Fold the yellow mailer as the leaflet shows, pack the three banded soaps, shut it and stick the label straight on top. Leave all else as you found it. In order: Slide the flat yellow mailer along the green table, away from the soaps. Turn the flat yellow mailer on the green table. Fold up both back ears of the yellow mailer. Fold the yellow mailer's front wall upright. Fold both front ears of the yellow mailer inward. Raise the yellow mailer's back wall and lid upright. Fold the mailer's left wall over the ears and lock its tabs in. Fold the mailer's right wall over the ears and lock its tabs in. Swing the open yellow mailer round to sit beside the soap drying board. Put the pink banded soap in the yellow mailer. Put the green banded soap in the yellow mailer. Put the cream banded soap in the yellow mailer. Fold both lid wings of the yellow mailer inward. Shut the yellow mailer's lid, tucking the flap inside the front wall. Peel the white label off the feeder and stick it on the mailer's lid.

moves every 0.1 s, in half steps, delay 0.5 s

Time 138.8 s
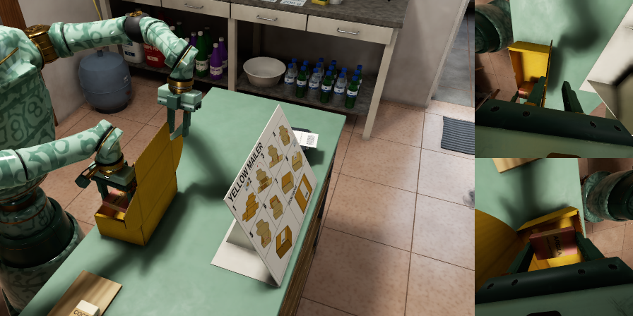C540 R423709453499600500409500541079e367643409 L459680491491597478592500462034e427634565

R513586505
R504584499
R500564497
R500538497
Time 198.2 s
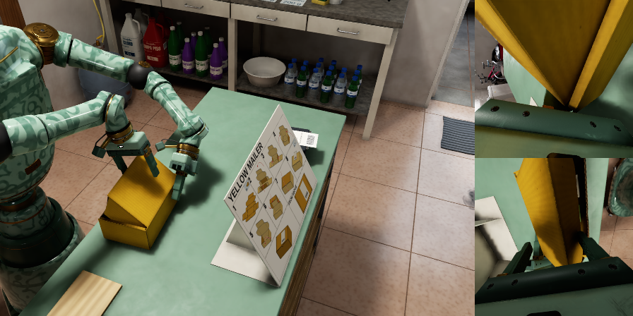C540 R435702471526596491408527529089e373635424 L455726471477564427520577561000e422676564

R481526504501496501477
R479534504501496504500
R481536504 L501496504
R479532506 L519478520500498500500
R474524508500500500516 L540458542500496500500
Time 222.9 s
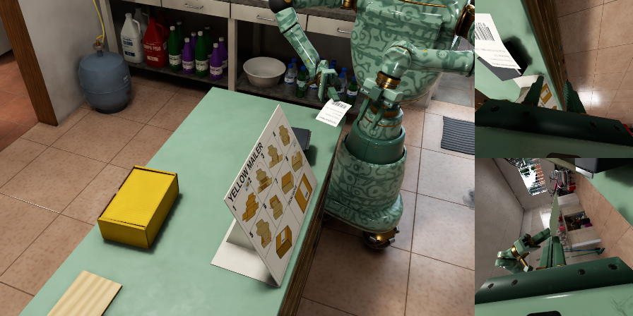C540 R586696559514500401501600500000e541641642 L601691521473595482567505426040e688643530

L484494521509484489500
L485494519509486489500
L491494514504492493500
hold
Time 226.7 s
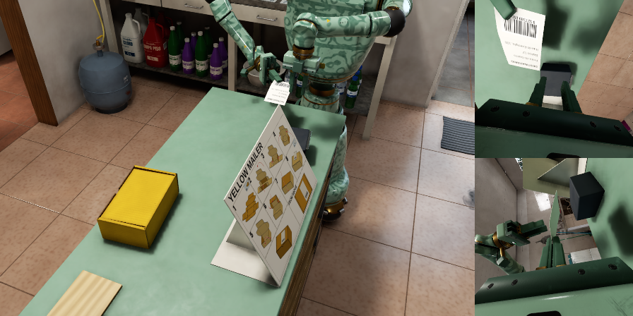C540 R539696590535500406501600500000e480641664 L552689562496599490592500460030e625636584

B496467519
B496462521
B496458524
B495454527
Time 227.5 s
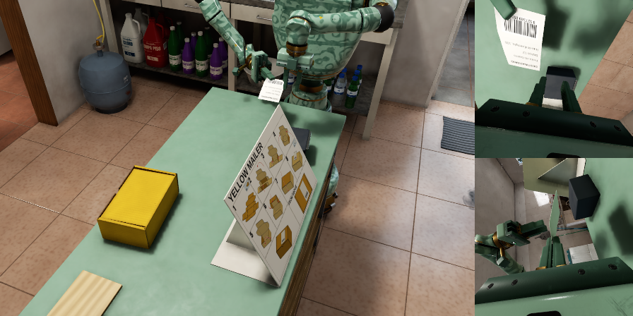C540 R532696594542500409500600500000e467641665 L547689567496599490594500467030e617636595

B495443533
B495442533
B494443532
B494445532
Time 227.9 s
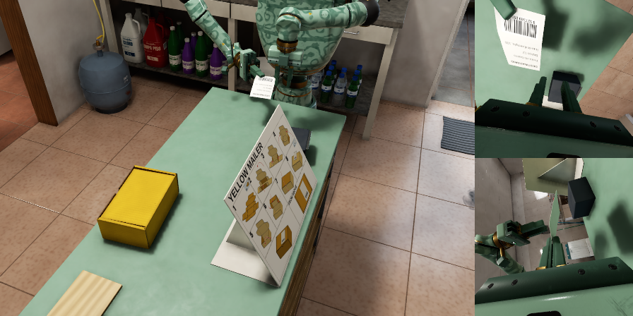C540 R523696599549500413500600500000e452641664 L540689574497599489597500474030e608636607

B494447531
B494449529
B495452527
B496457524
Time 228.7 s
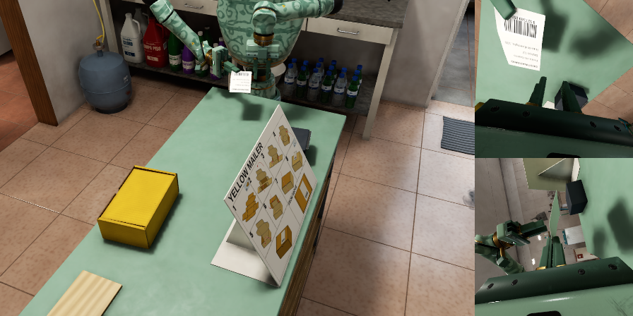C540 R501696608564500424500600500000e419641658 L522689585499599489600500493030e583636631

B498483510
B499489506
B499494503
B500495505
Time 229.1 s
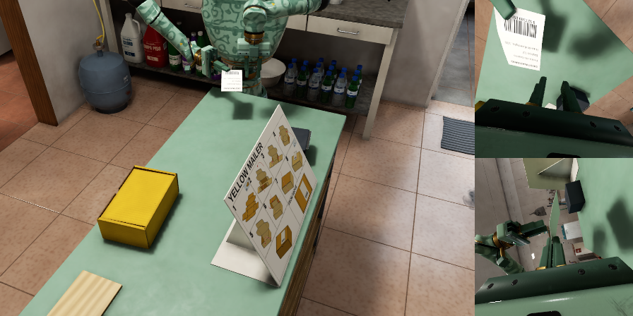C540 R492696610569500428501600500000e408641654 L515689589500599489600500500030e573636638

B500490511
B500482520
B501474529
L496498501 B501466537
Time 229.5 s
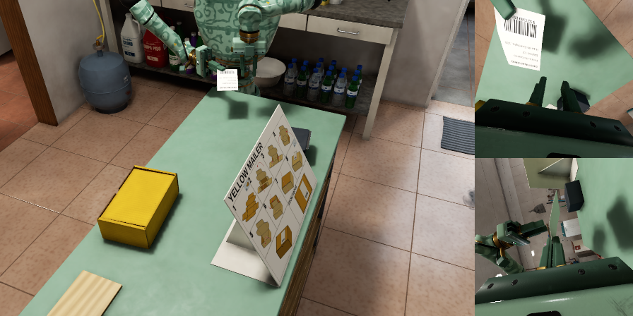C540 R488696610572500430501600500000e402641652 L512689590500599489600500503030e568636641

B501459544
B502454551
B503449556
B503445560
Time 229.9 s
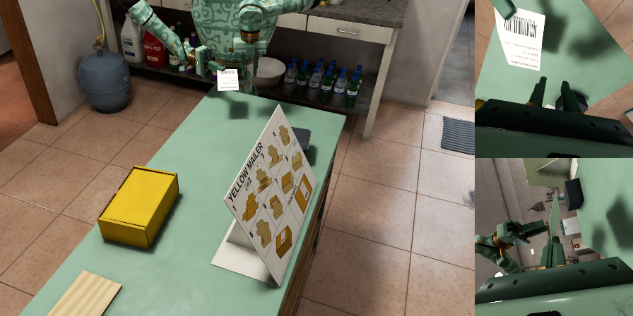C540 R488696610574500433500600500000e401641649 L513689591501599489600500506030e567636644

B503442563
B503440564
B503441564
B503442563
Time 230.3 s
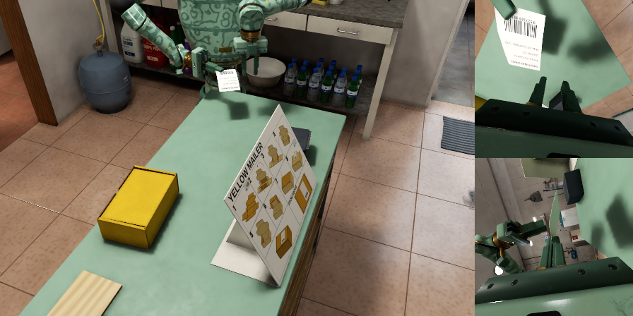C540 R487696609582500442500600500000e396641636 L513689592502599489598500518030e561636651

B503444561
B503448556
B502453551
B501459545
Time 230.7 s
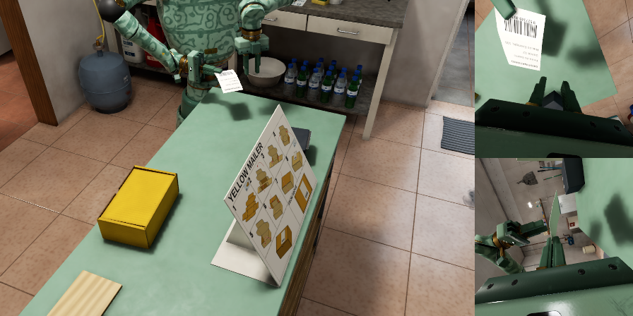C540 R486696606591500458500600500000e391641617 L515689595504599490593500536030e551636661

B501465538
B501472530
B501480522
B500488513
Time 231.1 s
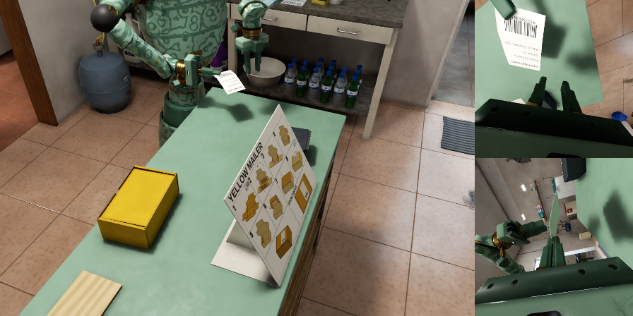C540 R486696603597500475500600501000e390641597 L516689597506599491585500552030e540636669

B500494505
B499494505
B499488510
B498480516
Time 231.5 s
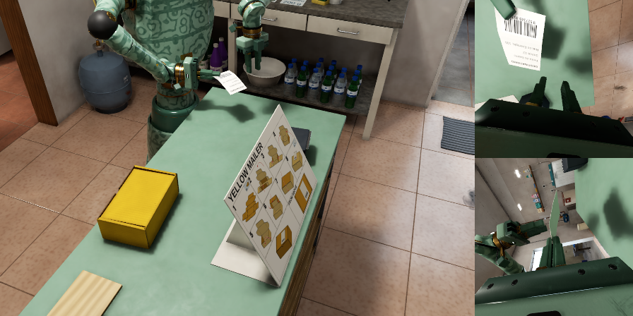C540 R486696601599500486500600501000e392641584 L517689599507599491579500561030e532636673

B497472522
B497465528
B497459533
B496454537
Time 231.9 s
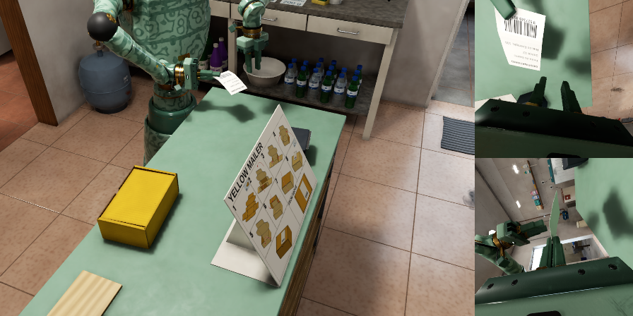C540 R486696601599500489500600501000e392641581 L517689599507599492577500564030e530636674

B496450540
B496447543
B496445544
B496444545
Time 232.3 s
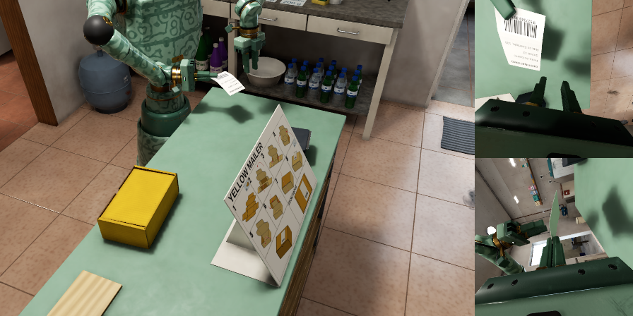C540 R483696599600500495500600501000e391641573 L514689599507599492573500568030e522636675

B496444544
B496445543
B496449541
B497453538
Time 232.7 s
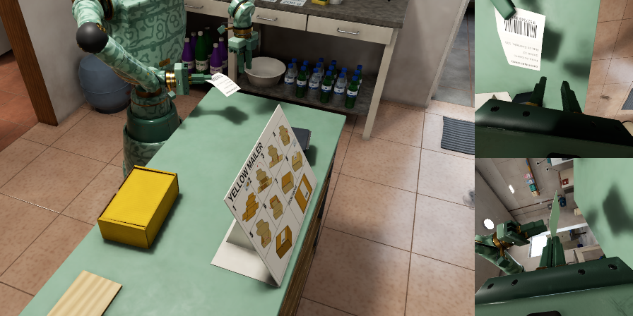C540 R478696595600500507500600501000e389641559 L508689599508599493565500576030e508636675

B497457534
B497464529
B497470524
B498477518
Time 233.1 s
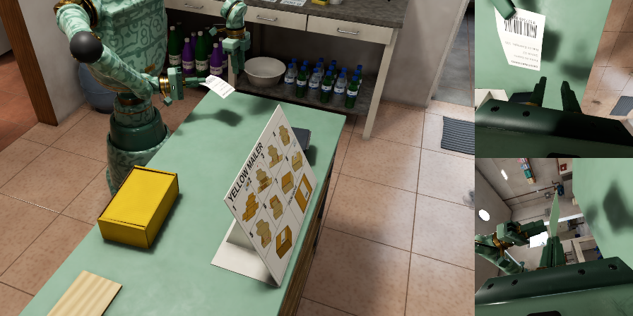C540 R473696590598500520500600501000e389641543 L502689598509599494554500584030e492636673

B498485512
B499493505
B500496502
B500494501
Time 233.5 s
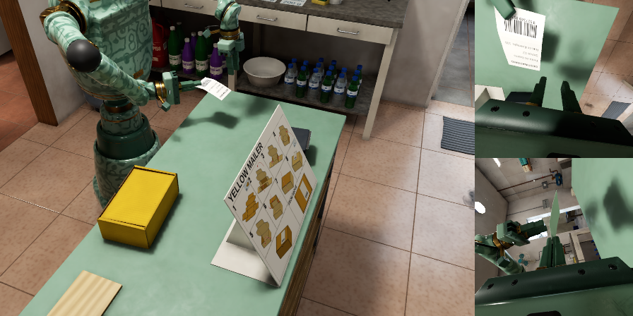C540 R469696585596500530500600501000e391641530 L498689596510599495545500589030e480636671

B500489501
B500483502
B500477503
B500472504
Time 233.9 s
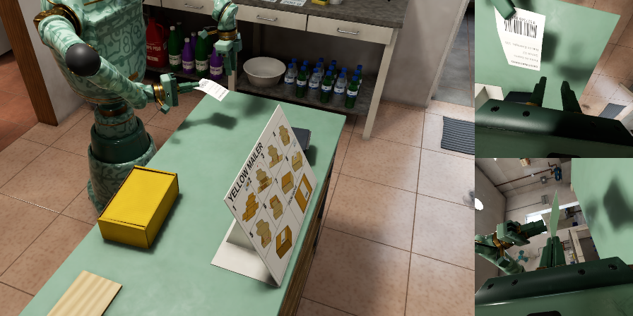C540 R468696584594500533500600501000e392641526 L496689596510599496542500591030e475636669

B500467505
B501462505
B501457506
B500453507
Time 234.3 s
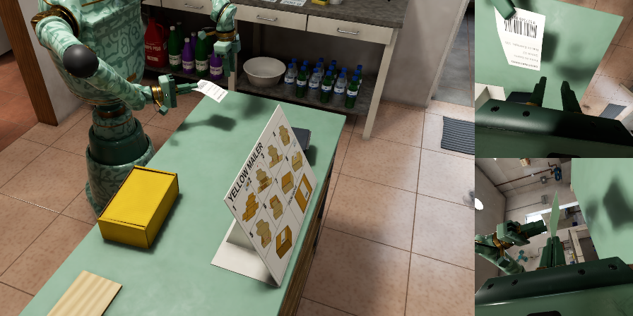C540 R466696581594500534500600501000e391641522 L495689593510599495541500591030e473636665

B500450507
B500447507
B500443508
B501441508
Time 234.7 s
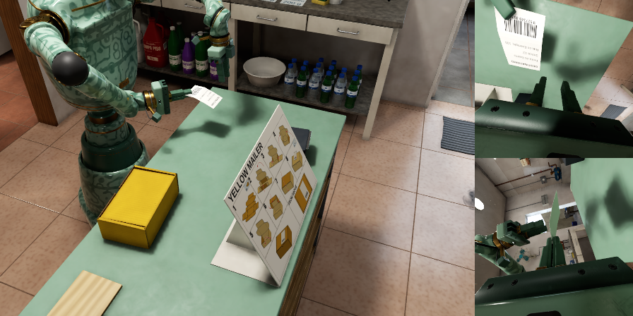C540 R461696570594500535500600500000e386641510 L489689582510599496540500592030e467636655

B501440508
B500438509
B500437509
B501437509
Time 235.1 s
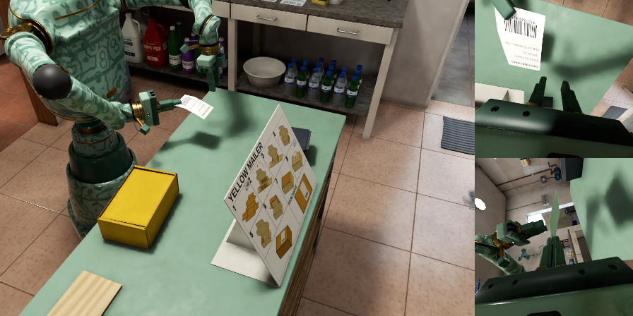C540 R454696553593500537500600500000e380641491 L481689566510599496538500592030e458636638

B501437509
B500438509
B500439509
B501440508
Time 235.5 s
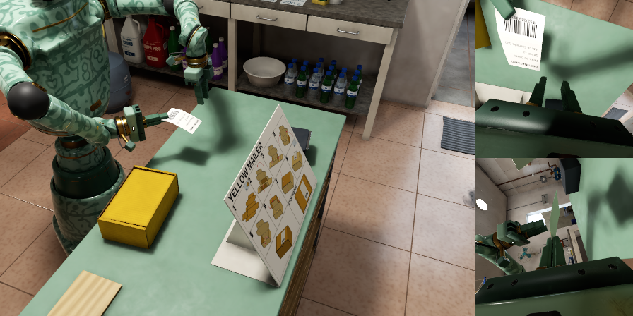C540 R445696532592500539500600501000e373641469 L473689546510599496536500593030e447636618

B501443508
B500445508
B500448507
B500452506
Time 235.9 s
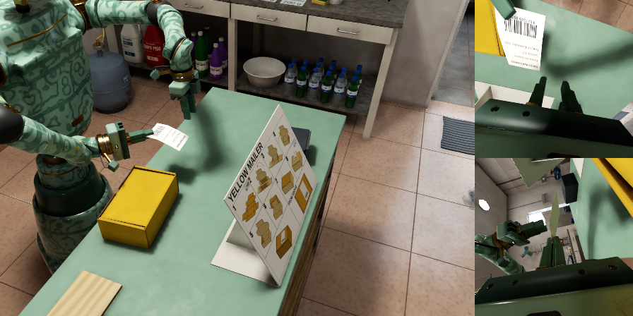C540 R436696510591500542500600501000e366641446 L464689525510599496534500594030e436636596

B500456506
B500460506
B501465505
B501470504
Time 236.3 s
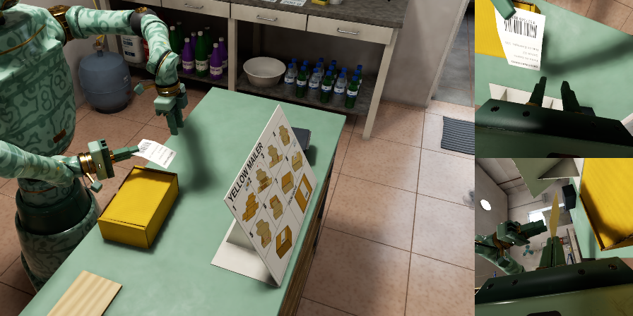C540 R429696490590500544500600501000e360641424 L456689505510599497531500595030e427636576

B500474504
B500480503
B500486502
B500491501
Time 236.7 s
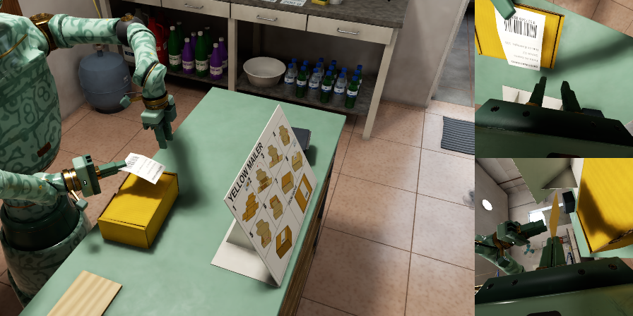C540 R423696474589500545500600501000e356641407 L450689490510599497529500596030e420636560

hold
hold
hold
R500506486 L491506462
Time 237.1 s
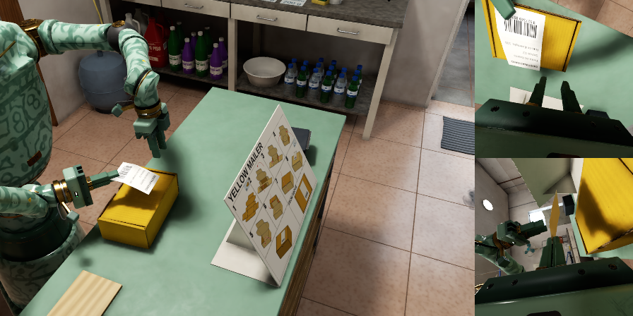C540 R420696465589500546500600501000e354641396 L447689481510599497528500596030e416636550

R498512472e479512481 L481514419499500499500
R498510474499500499500e481512482 L475518397500498497500
R498504489 L477514406499498496500
L485508443
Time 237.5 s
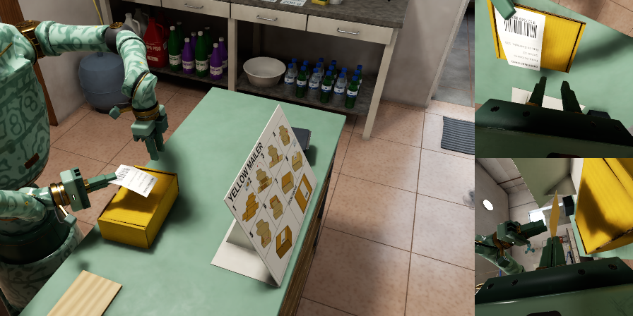C540 R420696463588500547500600501000e353641394 L446689479510599497528500596030e415636548

hold
R500498503
hold
hold
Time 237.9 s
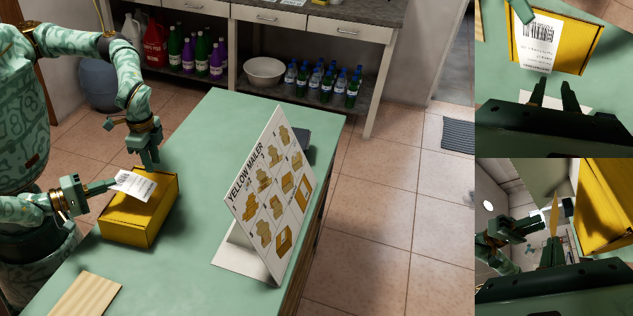C540 R420698459588500547500600500000e350643392 L443692466511599497528500596030e410638535

hold
hold
R500526503500498500500e497532497 L497522500
R501554504e492564494 L497544500
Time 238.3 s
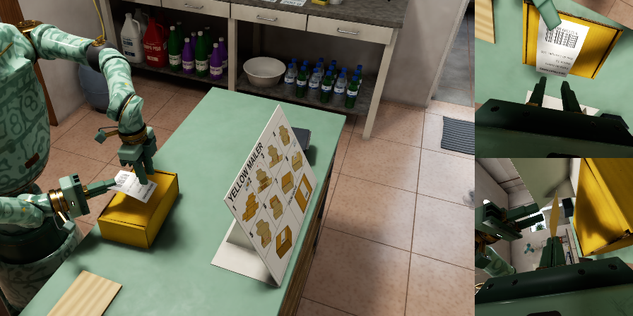C540 R420698459588500547500600500000e350643392 L442693459512599496527500596030e406640527

R501568501e487580495 L497556500
R499562501e484572498 L497556500
R496540501e489546500 L494568500
L497572500
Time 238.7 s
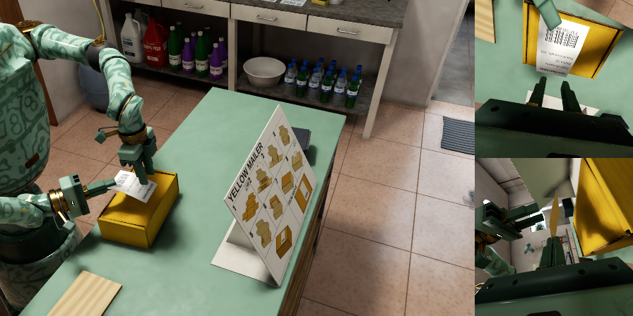C540 R420698459588500547501600500000e350643392 L442693459512599496527500596030e406640527

R500502500 L499562501
L499542501
L499520501
hold
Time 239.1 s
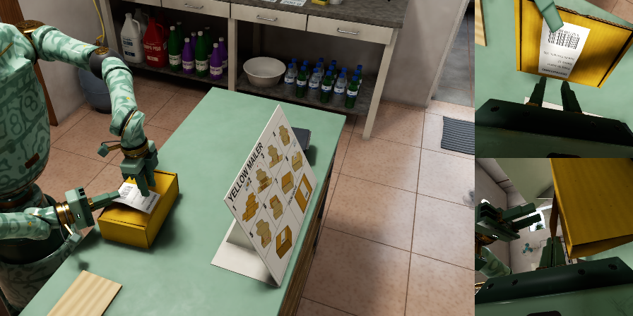C540 R420712460588500547500600500000e348658391 L441705458512599496527500596030e407645527

R499498501
R499498501500500500514
R499494501 L501508501
R499490501e490500493
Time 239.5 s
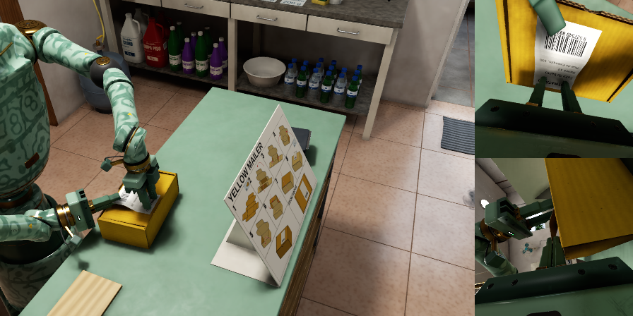C540 R420713460588500547500600500000e348660391 L441716458512599496528500596030e406652527

R500498500
L500508500
hold
hold
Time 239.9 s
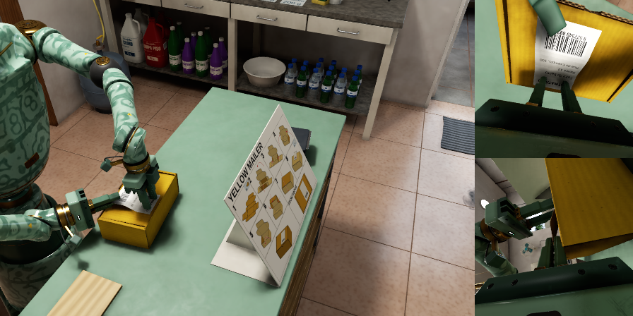C540 R420712460588499547501600500012e348660391 L441716458512599496528500596030e406653527

hold
hold
hold
hold
R501500499
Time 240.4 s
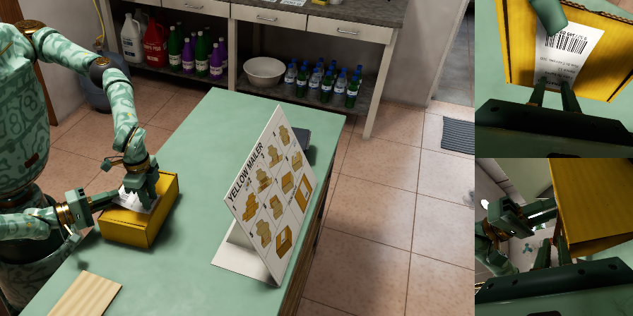C540 R420711460588500547500600500014e346660390 L441716458512599496528500596030e406653526

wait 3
R468498481e457510472
R435494460500500500506e411516449
R425480444e386508443
R435468437500500500505e378494450 L500504500
R445456436501498499500e373486458 L496488501
R448452433501498499505e374482471 L489472502
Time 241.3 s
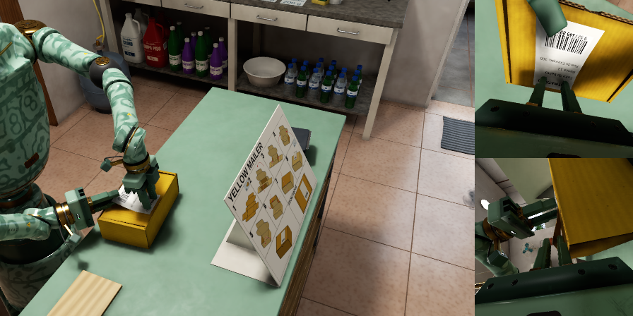C540 R420711460588500547500600500014e346660390 L441716458512599496528500596030e406653526

R448450431e380472481 L463474510
R452452438e390472491 L439494517
R471470461 L453520517
L481532507
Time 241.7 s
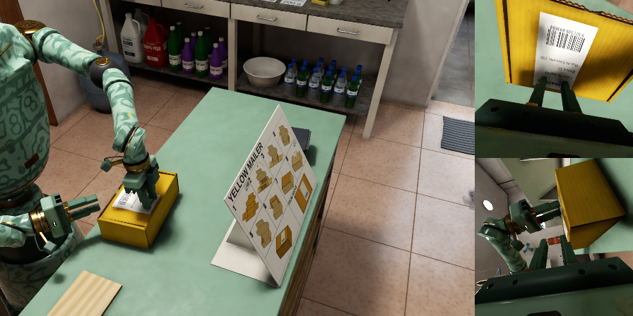C540 R406708449588501547500600499025e325661379 L441716458512599496528500596030e406653526

L499526501
R501498501
hold
L499504501
